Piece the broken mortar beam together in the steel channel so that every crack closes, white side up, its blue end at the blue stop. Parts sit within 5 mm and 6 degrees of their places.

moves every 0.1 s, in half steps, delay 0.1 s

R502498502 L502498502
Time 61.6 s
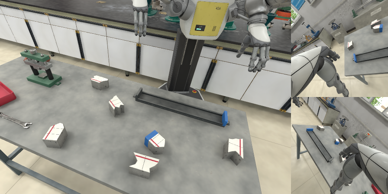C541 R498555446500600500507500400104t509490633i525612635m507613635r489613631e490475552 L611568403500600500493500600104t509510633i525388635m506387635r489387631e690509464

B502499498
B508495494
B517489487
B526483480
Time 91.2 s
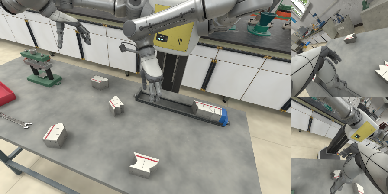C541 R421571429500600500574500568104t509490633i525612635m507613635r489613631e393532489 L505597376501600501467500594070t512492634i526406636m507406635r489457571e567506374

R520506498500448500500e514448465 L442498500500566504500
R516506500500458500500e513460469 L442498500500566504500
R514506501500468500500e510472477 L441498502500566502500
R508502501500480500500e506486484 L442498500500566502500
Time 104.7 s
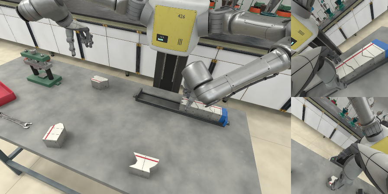C541 R431581425500600500541500591083t511502634i526601636m506602635r490543571e396522479 L557606381500600500467500406070t512492634i525406635m507406635r489456571e621524367

R567572475500498500500t501504500i500495499m500489500 L529424477
R569578473t501505500i500495500m500495500 L551438455
R559578478498498500500i500494500m500497500 L569460439
R544572484t500510500i500495501m500496500r500501499 L577478432
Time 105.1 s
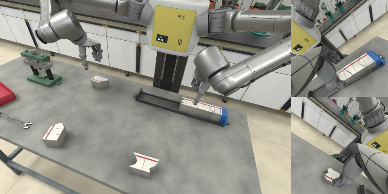C541 R443597420500600501540500592070t512508634i526595635m506595635r490543571e398530468 L567595371499600501467500406070t512492634i525406635m507406635r489456571e629518371

R523558494t500501500i500499500m500499500r499500500 L580488430
R508542501i500499500 L577488432
R500522502i500501500r500500501 L569490439e521498510
L558492448e513496507
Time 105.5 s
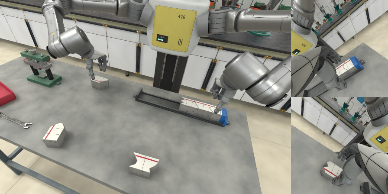C541 R445604419500600500540500592068t512509634i526593636m506594635r489543571e399535465 L580593359499600501467501406070t512492634i525406635m507406635r489456571e638517375

L544494460
L531496473
Ri500499500 L518498486
hold
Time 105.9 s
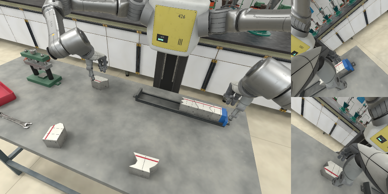C541 R445604419500600500540500592069t512509634i526594636m506594635r489544571e399535465 L587592352500600501467501406070t512492634i525406635m507406635r489456571e639517376

hold
hold
L500498502
hold
R500498504 L498498502
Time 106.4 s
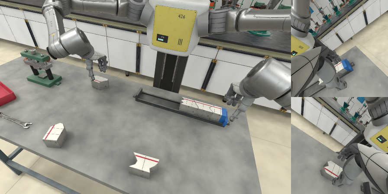C541 R445604419500600500540500592069t512508634i526593636m506594635r489544571e399535465 L587592352500600500467500406070t512492634i525406635m507406635r489456571e639517376

hold
hold
hold
R500510502
R502522502t500502500m500498500
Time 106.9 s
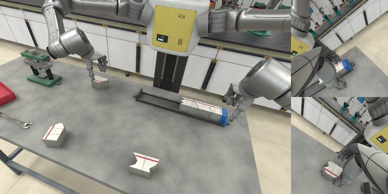C541 R445604420500600500540500592069t512508634i526593636m506594635r489544571e399535465 L587592352500600500467500406070t512492634i525406635m507406635r489456571e639517376

R502534502t501505500i500496500m500495500
R502538502t501504500
R502536502i500496500
R502530502t500508500i500497500m500496500r500500499
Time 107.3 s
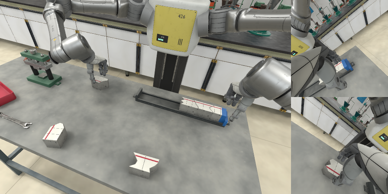C541 R445611420500600500539500592061t512512634i526590636m506589635r489544571e399539464 L587592352500600500467500406070t512492634i525406635m507406635r489456571e639517376

R502522502t500501500i500499500m500499500r499500500
R500516502t500502500i500497500m500496500r499500500
R500508502t501503500i500495500m500495500r500500501
hold
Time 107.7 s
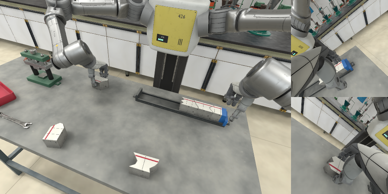C541 R445616420500600500540500592055t513515634i525587636m506586635r489544571e399541463 L587592352500600500467500406070t512492634i525406635m507406635r489456571e639517376

Rt501504500i500495500m500495500
Rt500498500i500494500m501495500
Ri500494500m501500500
Rt501513498i500495499m500495498r500500499
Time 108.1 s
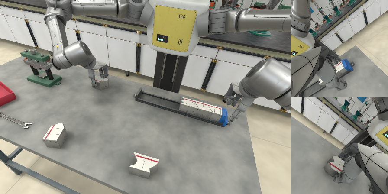C541 R445616420500600500540500592048t513516634i526580636m507581636r489544572e399541463 L587592352500600500467500406070t512492634i525406635m507406635r489456571e639517376

R500496502t503532493i499489497m499488496r500500497
R500484502t505546485i498482495m499480493
R502468502t505544484i498479494m499479492r500500497
R502446502t505545484i497476494m499477492r500500497
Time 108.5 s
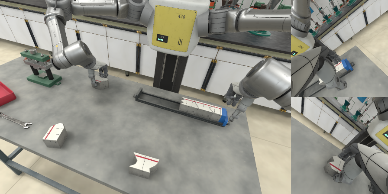C541 R445615420500600500540500592044t514520634i526580635m507580635r489544569e399540464 L587592352500600500467500406070t512492634i525406635m507406635r489456571e639517376

R502426502t505544484r500500497
R508410499500494500500t505544484r500500497e507456495
R519406496502482500500t505545483r500501497e514454479
R539432488502462500500t505545483r500501497
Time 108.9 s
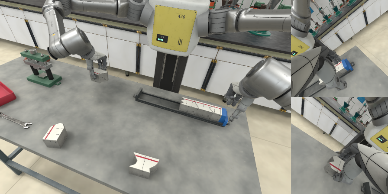C541 R447597419500600500535500594043t514520634i525580636m506580635r489544565e400531464 L587592352500600500467500406070t512492634i525406635m507406635r489456571e639517376

R558466482502444500500t505545483r500501497e542478422
R569490479502434498500t505545483r500501497e558464407
R569496479502432498500t504545484e568454408
R568498481502430498500t504545484r500501499e575446413
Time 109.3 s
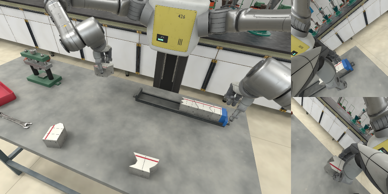C541 R459593414501600502492499600043t514520634i525580636m506580635r489545561e410524447 L587592352500600500467500406070t512492634i525406635m507406635r489456571e639517376

R566498481502432498500t504545483r500501499e583440420
R566496481500432498500t504545483e582450428
R569496479500432498500t504545483e585456434 L500498504
R566498481500432496500t504545483e582468442
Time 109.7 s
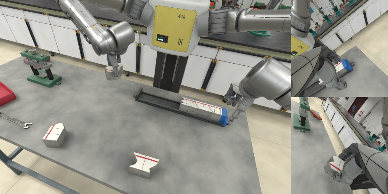C541 R473594410501600503446498584043t514520634i525580636m506580635r489546560e426513432 L587592352500600500467500406070t512492634i525406635m507406635r489456571e639517376

R566498481500432496500t504545483e584464450
R566496481500432496500t504545483e583462458
R564496481500434496500t504545483e576472464
R564496481500434496500t504545483e566486469
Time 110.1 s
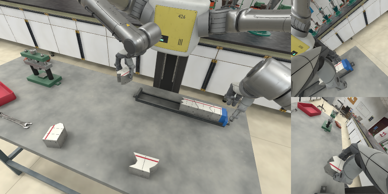C541 R485594406501600505416498554043t514520634i525580636m506580635r489546560e442506423 L587592352500600500467500406070t512492634i525406635m507406635r489456571e639517376

R566498481501432494500t504545483e561494472
R566498481499432494500t503545483e555492477
R566498481499432494500t503545483e552494481
R564496481499434494500t503545483e544492486
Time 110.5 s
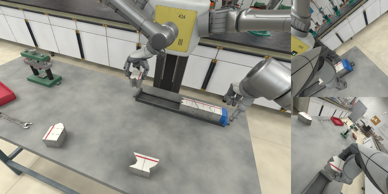C541 R500594400502600506400502503043t514520634i525580636m506580635r489546560e454504418 L587592352500600500467500406070t512492634i525406635m507406635r489456571e639517376

R564496481501434494500t503545483e541490490
R564496481501434494500t503545483e535492492
R564498481499432494500t503545483
R566498481499432492500t503545483
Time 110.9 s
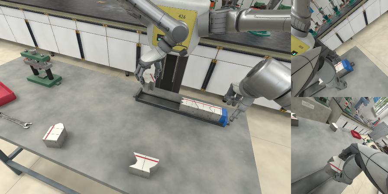C541 R514594395502600508410505456043t514520634i525580636m506580635r489546560e462503416 L587592352500600500467500406070t512492634i525406635m507406635r489456571e639517376

R564496481499432492500t503545483
R564496481499432492500t503545483
R564500481499434492500t503545483
R562510480499438492500t503545483
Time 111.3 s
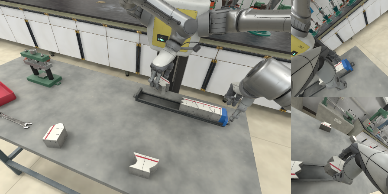C541 R527594391502600510441509420043t514520634i525580636m506580635r489546560e465503415 L587592352500600500467500406070t512492634i525406635m507406635r489456571e639517376

R558524482499444492500t502545483
R539540488499464494500t502545483
R521548494498486496500t502545483
R506542499498498496500t502545483
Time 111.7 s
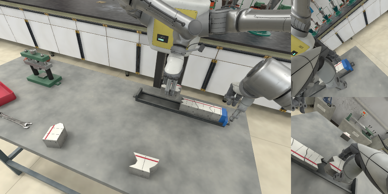C541 R536601388502599510465510407043t514520634i525580636m506580635r489546560e467509411 L587592352500600500467500406070t512492634i525406635m507406635r489456571e639517376

R502528500t502545483
R500514502t502545483
R500504504500500500500t502545483
Rt502545483
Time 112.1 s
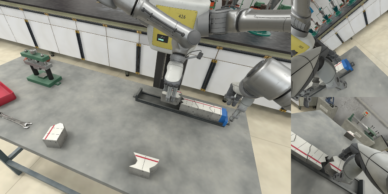C541 R537607387503599510466510407043t514520634i525580636m506580635r489546560e468512410 L587592352500600500467500406070t512492634i525406635m507406635r489456571e639517376

Rt502544483
Rt502544483
Rt502544483
R498496502t501544483m500477492
Rt501544483
Rt501544484
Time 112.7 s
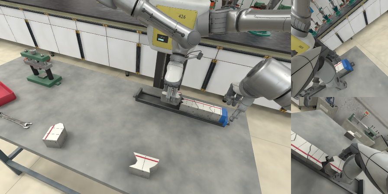C541 R537607387503599510466510407043t514521634i525580636m507580635r489546560e468512410 L587592352500600500467500406070t512492634i525406635m507406635r489456571e639517376

Rt501544484
Rt501544484
Rt501544484
R500500502t501544484
R502508502500502500500t501544484
R504516502t501544484
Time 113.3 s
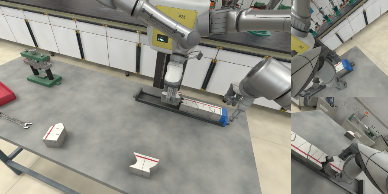C541 R537608387503599510465511407043t514521634i525580636m507580635r489546560e468513410 L587592352500600500467500406070t512492634i525406635m507406635r489456571e639517376

R504520502t501544484
R502518502t501544484
R500512502498500498500t501544484
R498506502t501544484
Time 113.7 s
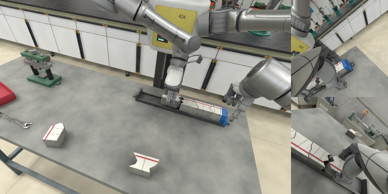C541 R538612387504599510465510407043t514521634i525580636m507580635r489546560e470516409 L587592352500600500467500406070t512492634i525406635m507406635r489456571e639517376

R496502498498500500500t501544484
R500500496496500502500t501544484
R506502501490500503500t501544484
R512502503485500505500t501544484
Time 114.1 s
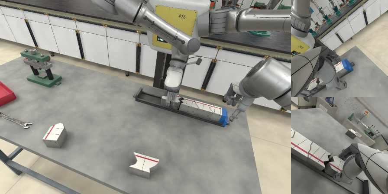C541 R538613386503600507465507407043t514520634i525580636m507580635r489546560e471516408 L587592352500600500467500406070t512492634i525406635m507406635r489456571e639517376

R512502505485500505500t501545484
R512502505492500503500t501545483
R510500503496500502500t501544484
R508498501t501544484
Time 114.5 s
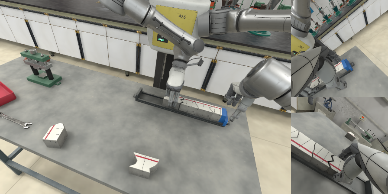C541 R541614386501600500465500406043t514520634i525580636m507580635r489546560e477516407 L587592352500600500467500406070t512492634i525406635m507406635r489456571e639517376

R506498501t501544484
R504498502t500544484
Rt500544484
Rt500544484
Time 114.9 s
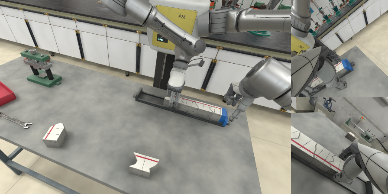C541 R541614386500600500464500407043t514520634i525580636m507580635r489546560e478517407 L587592352500600500467500406070t512492634i525406635m507406635r489456571e639517376

Rt500544484
Rt500544484
R502500502t499524495i499488498m500488497
Rt500501500i500499500m500499500
Rt500499500i500501500m500501500
R502502504
Rt500501500i500501500m500501500
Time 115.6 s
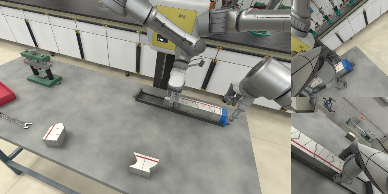C541 R541614386500600500464500407048t513518634i525582636m507582635r489546560e478517407 L587592352500600500467500406070t512492634i525406635m507406635r489456571e639517376

Rt500500499i500501500
Rt499496500i500505500m500504500r500500501
Rt499493499i500508499m500509499r500498505
Rt499492500i500510500m500511500r500499506
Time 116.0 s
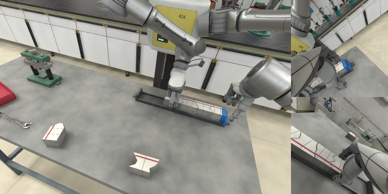C541 R542615386501600500465500406056t513514634i525587636m507587635r489546562e478517407 L587592352500600500467500406070t512492634i525406635m507406635r489456571e639517376

Rt499493500i500509500m500510500r500499506
R500492502i500504500m500504500r500499506
R500478502t500498500 L500496502
R498458502i500499500m500498500r500499503 L500494502
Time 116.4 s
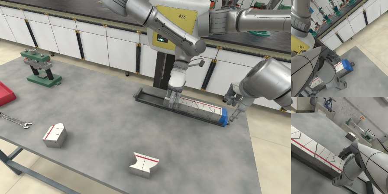C541 R542612386501600500465500406070t512508634i525594635m507595635r489544570e478516407 L587592352500600500467500406070t512492634i525406635m507406635r489456571e639517376

R496432500
R491420487 L498496504
R478430458
R465452428500498500500
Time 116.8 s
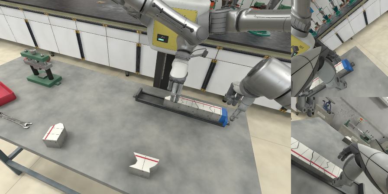C541 R539598380500600500465500406070t512508634i525594636m507593635r489543571e473507411 L587592352500600500467500406070t512492634i525406635m507406635r489456571e639517376

R457476409
R454490401500496500500
R454498401
R452498401
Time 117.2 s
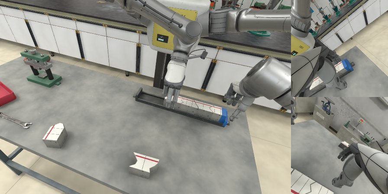C541 R529596360500600501467501406069t512508634i525594636m507593635r489543571e464509412 L587592352500600500467500406070t512492634i525406635m507406635r489456571e639517376

R452500403498498500500
R452500401
R452500401498498500500
R454500401498496500500
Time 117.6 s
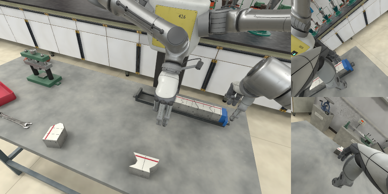C541 R519596340500600501468501405069t512508634i525594636m507593635r489543571e460515412 L587592352500600500467500406070t512492634i525406635m507406635r489456571e639517376

R454500401
R454498401
R454500403496498500500
R457504407
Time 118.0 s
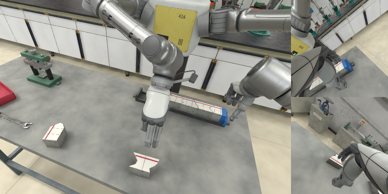C541 R510596319500600501470501405069t512508634i525594636m507593635r489543571e462523409 L587592352500600500467500406070t512492634i525406635m507406635r489456571e639517376

R464520424498496500500
R475532447498496500500
R487538474496496500500
R497532494
